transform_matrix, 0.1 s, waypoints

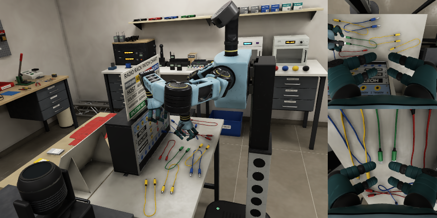R 295 27 875, 0 -1 -100, 98 -18 0, 21, tips 19 -19 109, 19 19 109, -19 19 109, -19 -18 109. L 333 276 1106, -20 0 -98, -1 100 0, 20, tips 19 18 109, 19 -18 109, -19 -18 109, -19 18 109. Base. Camera -99 1231 1607, 37 -85 -38, -93 -36 -8
right matrix: 0.182 0.983 -0.004 0.295 0.983 -0.182 -0.007 0.027 -0.008 -0.003 -1.000 0.875; gripper: 0.021; thumb: 0.019 -0.019 0.109; index: 0.019 0.019 0.109; middle: -0.019 0.019 0.109; ring: -0.019 -0.018 0.109
left matrix: -0.980 -0.009 -0.199 0.333 -0.008 1.000 -0.003 0.276 0.199 -0.002 -0.980 1.106; gripper: 0.020; thumb: 0.019 0.018 0.109; index: 0.019 -0.018 0.109; middle: -0.019 -0.018 0.109; ring: -0.019 0.018 0.109
base: 0.000 0.000 0.000

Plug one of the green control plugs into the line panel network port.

right matrix: 0.185 0.983 -0.004 0.289 0.983 -0.185 -0.006 0.029 -0.007 -0.003 -1.000 0.872; gripper: 0.022; middle: -0.019 0.020 0.109
left matrix: -0.980 0.005 -0.198 0.333 0.005 1.000 0.001 0.277 0.198 0.000 -0.980 1.106; gripper: 0.021; index: 0.019 -0.019 0.109; middle: -0.019 -0.019 0.109; ring: -0.019 0.019 0.109
base: 0.001 0.000 0.000
